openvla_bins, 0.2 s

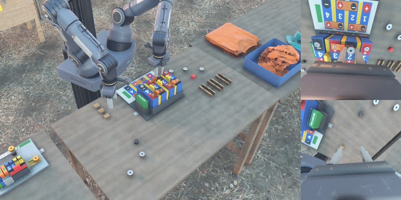R -177 4 1378, 1 69 72, -17 71 -68, 57. L 45 -148 1612, 0 69 72, 76 -47 45, 26. Base. Camera 1213, 0 -69 -72

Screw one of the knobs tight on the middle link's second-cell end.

128 128 128 128 128 128 132 128 128 128 128 144 144 95 128 128 128
